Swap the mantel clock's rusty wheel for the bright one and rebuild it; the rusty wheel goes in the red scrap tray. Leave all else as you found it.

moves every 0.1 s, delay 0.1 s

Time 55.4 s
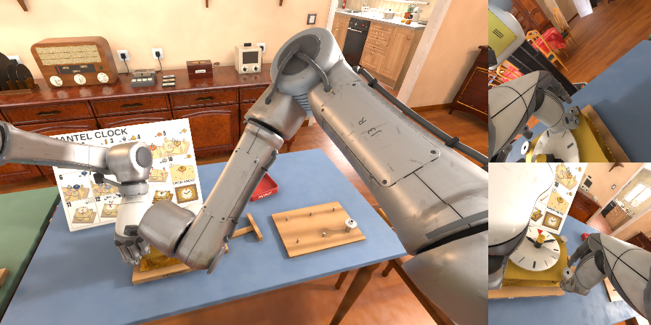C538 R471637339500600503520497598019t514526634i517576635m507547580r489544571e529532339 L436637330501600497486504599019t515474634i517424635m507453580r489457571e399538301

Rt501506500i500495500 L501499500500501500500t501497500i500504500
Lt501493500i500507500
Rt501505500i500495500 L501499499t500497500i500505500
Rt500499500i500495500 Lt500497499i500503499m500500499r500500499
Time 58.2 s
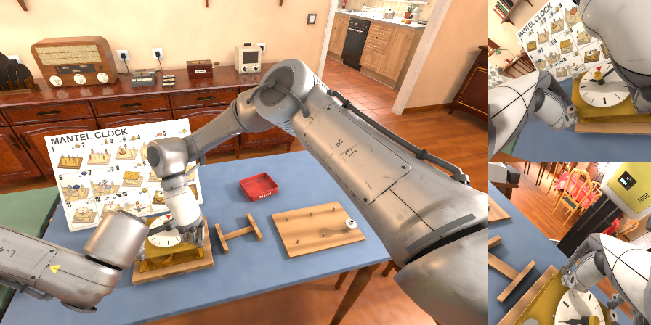C538 R471637339501600497545497411008t516535634i518569635m507548568r489546560e523542339 L436637330499600503564503423008t516466633i516432635m507451567r489453560e380542288

R501486499t502514496i502483495e496492497 L501486497t499488497e502488500
R501487499t502515495 L501487498t499488497i503516495
R501492499 L501492499t499490497i503513496
L501497500t498494498i501507498
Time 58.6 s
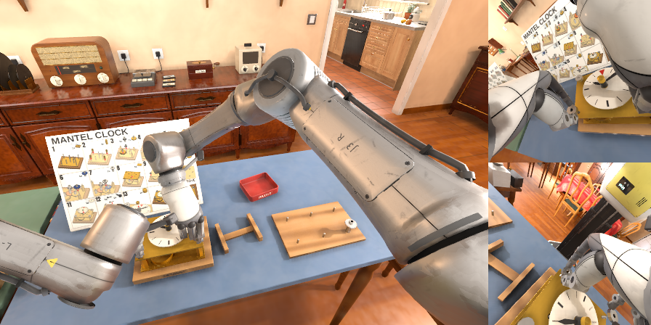C538 R471632340501600498546497411008t516534634i518568635m507548568r489546560e523538338 L436632330498600503564504423009t516467634i517433635m507451567r489453560e381538288

Lt498495499i500504499
Lt498495499m500500501
L501498499t498494499
Lt499493498i501506498r500501501
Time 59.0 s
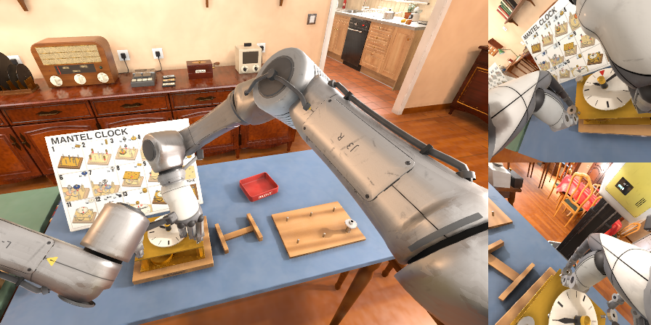C538 R471632339502600497546497411008t516534634i518568635m507548568r489546560e523538338 L436632330498600503564504423010t515468634i517433635m507451568r489453560e381538288

Lt498493498i501507498
R502498498500502500500 L500499497500502500500t498493498
R509494492500513500500 L498495488500513500500t498493499
R516491485500527500500 L495491476500527500500t498493499
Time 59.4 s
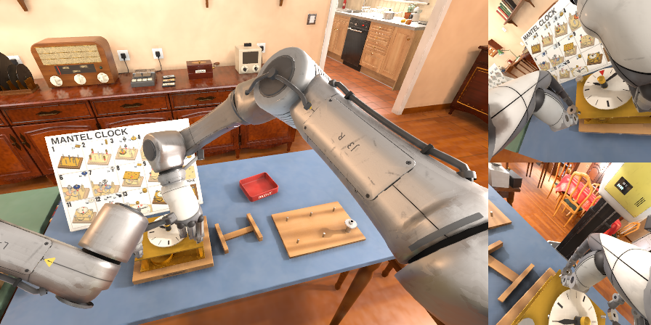C538 R471632339502600497544497410008t516534634i518568635m507548568r489546560e523538338 L436632329498600503562504421010t516468634i517433635m507451568r489454561e380538287

R522492479500540500500 L492495467500541500500t498492498i501508498e456494449
R524498476500548501500 L491504464500550500500t498490497i501509497r500500499e452498437
R524507477499552501500 L492517470500555500500t498489497i501511497e459506438
R522515481499553501500 L495528479500555499500t499488496i502513496r500499499e470509451
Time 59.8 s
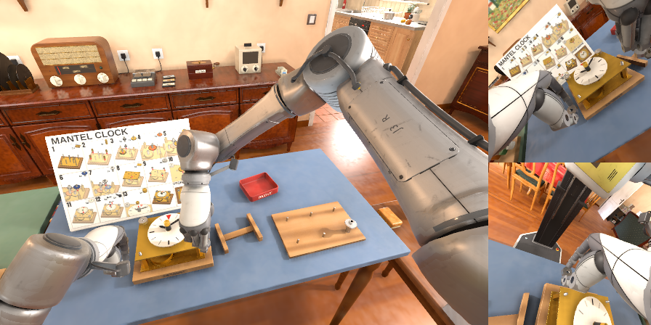C538 R479630331500600498487498401008t516534634i518568635m507548568r489546560e543532342 L433632317499600504506504400009t516468634i517433635m507451568r489454561e365536270

R516523487499553501500 L497536489499555499500t499486496i503514496e483514471
R510529492499553502500 L498539494499555499500t499484495i503516495e492518489
R506532496500553502500 L498538498499550498500t499484496m500500499e498524502
R504533498500552502500 L498535498499542499500t499484496
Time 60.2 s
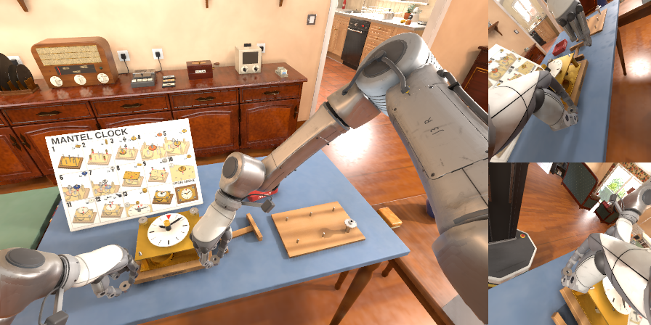C538 R484641326499600498423498437008t516534634i518568635m507548568r489546560e566534343 L432647313501600503434503425009t516467634i518433635m507451568r489453560e357541257

R503533498500548501500 L499529499499526499500t499484495
R502531498501541501500 L500521499t499484495i502515495
R502525499501525501500 L501511499500502499500t499484495
R501519499501510501500 Lt498487496i501513496
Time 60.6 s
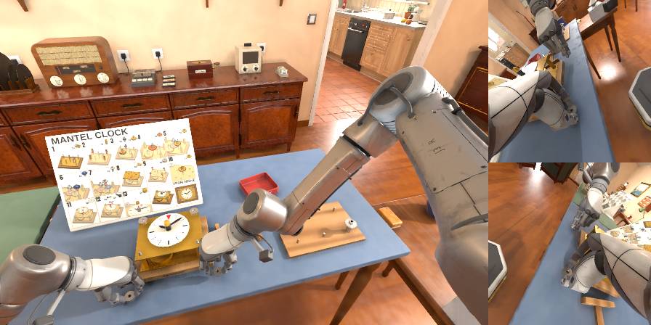C538 R485654326498600499400498495008t516534634i518568635m507548568r489546560e575546343 L431658313503600502414503448009t516467634i518433635m507451567r489453560e357550260

R501511499 Lt498489497i501511497
Lt498487496i501513496
Lt498485496i502514495
Lt499484495i503515494
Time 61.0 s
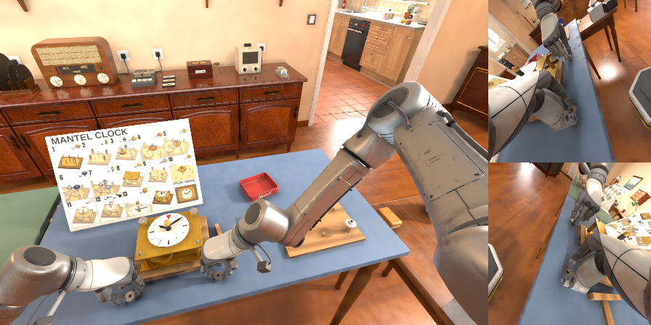C538 R485658326497600500400497498008t516534634i518568635m507548568r489546560e577553343 L431658313503600502414504449009t516468634i517433635m507451567r489453560e357551260

Rt502512497i501488496 Lt499488496i502512496
Rt501504499i500496499 Lt499496499i500504499
Rt500499500i500501500 Lt500501500i499499500
hold
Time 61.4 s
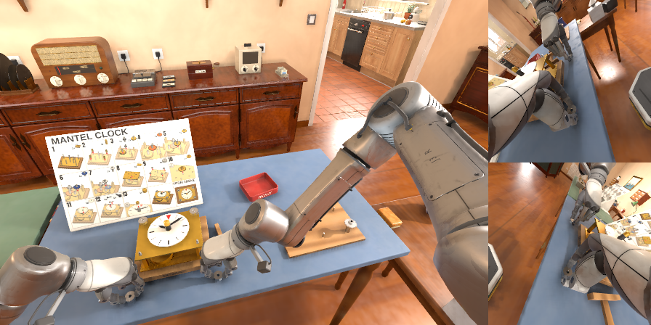C538 R485658326497600500400497498009t516533634i517569635m507548568r489546560e577553343 L431658313503600502414504449010t516468634i517433635m507451567r489453560e357551260

Rt500499500 Lt500501500i500499500
Rt500499500i500501500 Lt500501500i500499500
R500499500t499497500i500502500 Lt499504500i500497500
R500497500t499492500i500507500m500499503r500499503 L500498499t499508500i500493500m500501503r500501503
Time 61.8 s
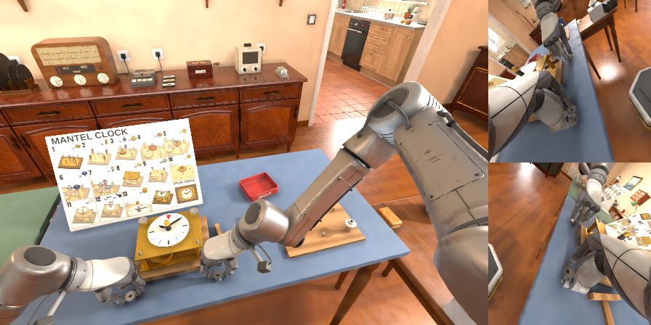C538 R485658326497600500400497498011t516532634i517570636m507548568r489546560e577553343 L431658313503600502414504449011t515469634i517431635m507451567r489453560e357551260

R500494499t499491500m500499507r500498506 L500495499t499509500m500502507r500503506
R501489499t499495500i499504500m500498508r500497507 L501488499t499506501m500502508r500503507
R501482499500502500500t500499500m499500507r500498507 L501481499500502500500t500501500m500501508r500502507
R501470499500515500500m499500505r500499505 L501469499500513500500t500499500m500499506r500501505
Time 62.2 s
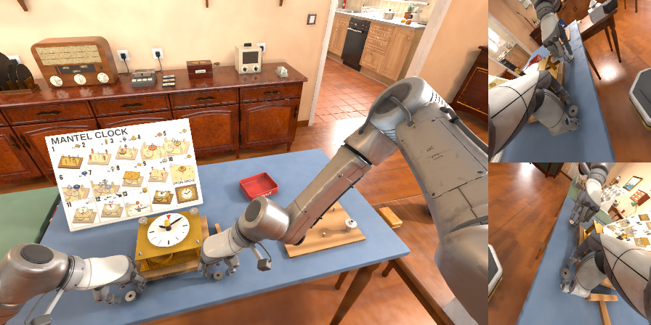C538 R485655326497600500400497499021t514524634i517577636m507547576r489544567e577550342 L431655313503600502414504449022t514477634i517424635m507454575r489456567e357549260

R500461499500531500500 L501458502500527500500t500498500
R498457504501543500500m500500502 L500452512500539501500r500500502e518464521
R495459511501549500500r500500501e481476501 L499454524499547501500m500500501e526474534
R488467522501552500500e464480503 L498466540498550501500e537490553
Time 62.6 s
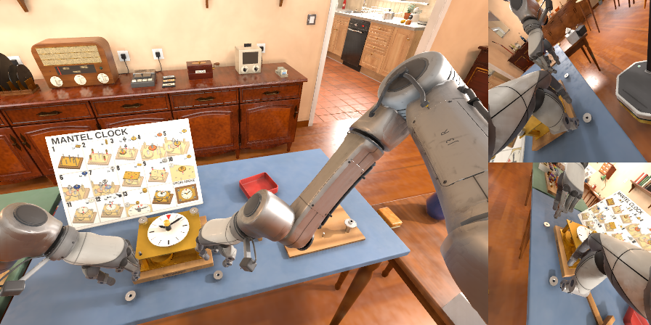C538 R484639328497600501410497544021t514525634i516577636m507547579r489543571e577540342 L431638316503600502401504488021t514475634i517424635m507453579r489457571e360536263

R483477531501553500500e452485505 L498479553498551501500
R479486537501553499500e443491504 L498488559499551501500
R478491539501553499500e438495501 L499491557499549501500
R478493539502553499500e439499499 L500493551500544501500
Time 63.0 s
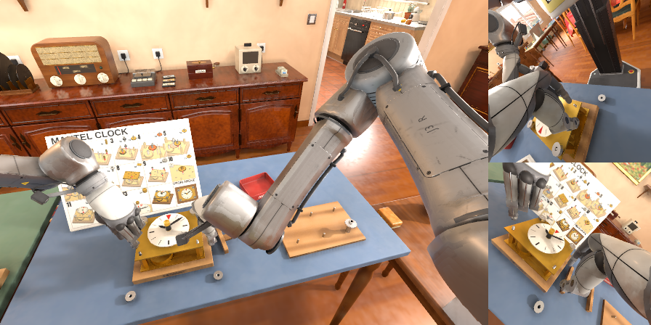C538 R477631341498600502464498593021t514525634i516577636m507547579r489543571e561534343 L430630337504600499418504557021t514475634i517424635m507453580r489457571e378535285

R478492539502553499500e441504496 L502495543500537501500
R478493537501551499500e445509494 L502500531500526502500
R479495534501547499500e448512492 L502504521500517502500
R483500527501536499500e459516493 L501504511
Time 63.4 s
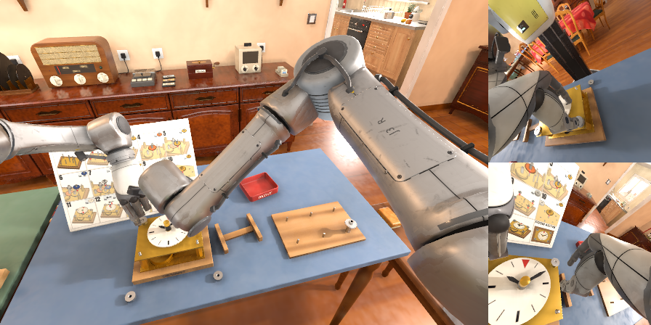C538 R468629357501600502536498593021t514525634i516577636m507547580r489543571e538535341 L430629353503600497452504588021t514475634i517424635m507453580r489457571e401545302

R488504518501523499500 L501502503501503501500
R495504509501511500500
hold
R501499499501500500500
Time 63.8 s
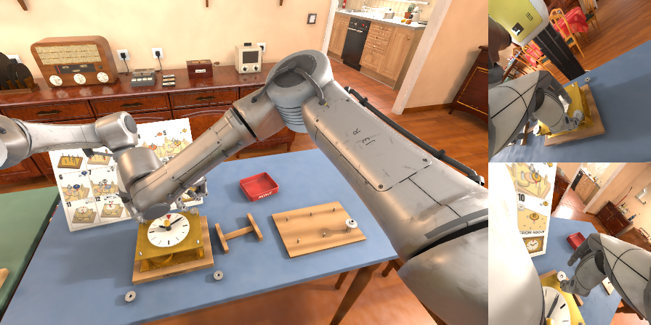C538 R465630364502600502562497579021t514525634i516577636m507547580r489543571e527539339 L430630355502600497456503590021t514475634i517424635m507453580r489457571e406548305

L501499499
hold
hold
hold
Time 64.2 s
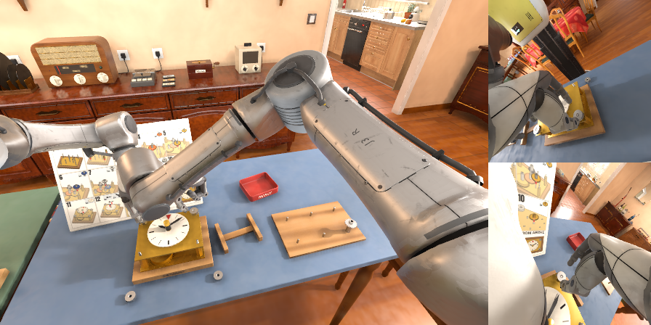C538 R464630364502600503561497579021t514525634i516577636m507547580r489543571e527539339 L430630355502600497456503590021t514475634i517424635m507453580r489457571e406548305

hold
hold
hold
L501499498
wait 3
R501507500 L501506500
R501515501 L500514501
R500518501 L500518501
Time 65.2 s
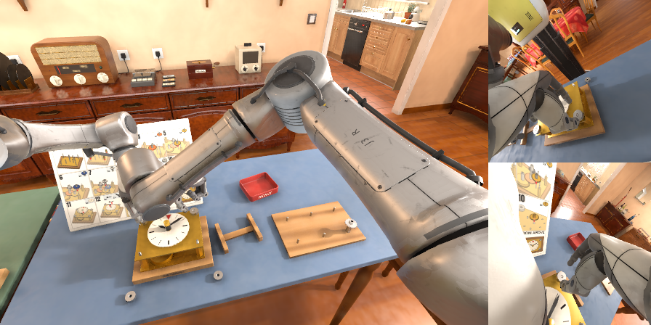C538 R464631364502600503561497579021t514525634i516577636m507547580r489543571e527540340 L430631355502600497456503590021t514475634i517424635m507453580r489457571e406549305

R500515501 L500515501
R501509499 L501508500
hold
hold
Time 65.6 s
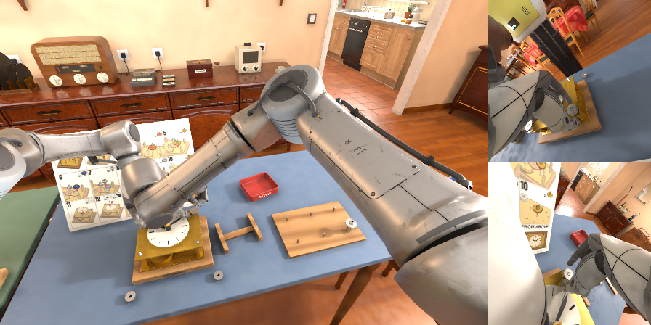C538 R464637365502600502562497579020t514525634i516577636m507547580r489543571e526545340 L430637356502600497456504590021t514475634i517424635m507453580r489457571e408555305

R501499499 L500499498
Rt500500501i500498500 Lt500498500
Rt501504501i500494500 Lt501495500i500503500
Rt501507500 Lt501492500i499507500
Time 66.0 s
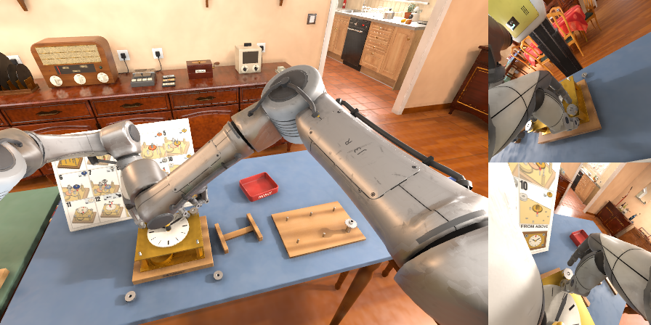C538 R464637365502600503561497579020t514526634i516577636m507547580r489543571e526545340 L429637356502600497456503590020t514475634i517424635m507453580r489457571e408555306

Ri500494500 Lt501496500i500510500
Rt501505500i500494500 Lt501496500i500503500
Rt500501499i500498499 Lt500497500i500498500
Rt500506498i500494498m500500499r500501499 Lt500501500i500502500
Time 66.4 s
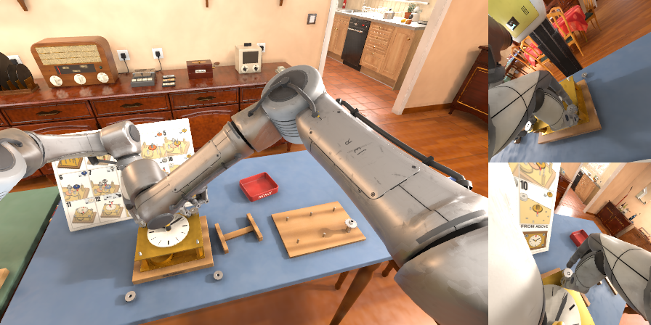C538 R464637365502600503561497579011t515531634i517570636m507547580r489543571e526545340 L430637356502600497456503590011t515468634i516429636m507453580r489457571e408555306

Rt501511497i501490497m500500496r500500497 Lt500497499i501508499r500500499
R501499499500496500500t501507499i501495499r500500497 L501498498500496500500t501492497i502514497m500500497r500500497
R501499499500477500500t501507499i501495499m500500497r500500497e515494504 L501499498500476500500t501485495i503519494m500500496
R501499500500456500500m500500497r500500497 L500500499500455500500t501487496r500500497
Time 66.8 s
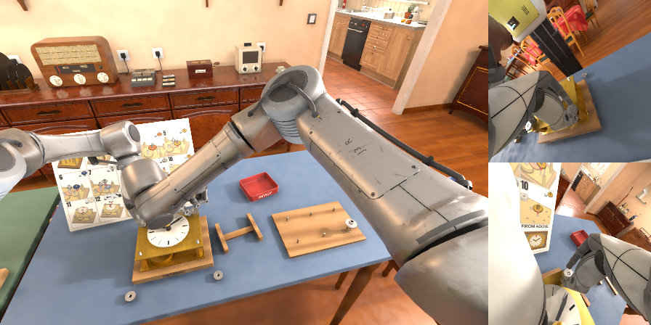C538 R464637365502600503560497580008t516532634i517567635m507547577r489543569e526545340 L430637356502600497455503589008t516466633i517429636m507453579r489457570e407555306

R502499500500443500500t501509497i501494498m500500497r500500497e544486509 L500499499500443500500t501486496i502518494m500500497r500500497
R503499499500441501500t501512497i501494498m500500497r500500497 L500499499501441500500t501487496i502517495m500500497r500500497e448483467
R504499500500440501500t501514496i501493498m500500497r500501497 L500499499501440499500t501487496m500500497r500500497
R504500501500440501500t502516495i501492497m500500497r500501497e553497504 L500499500501439499500t501487496m500500497r500499497
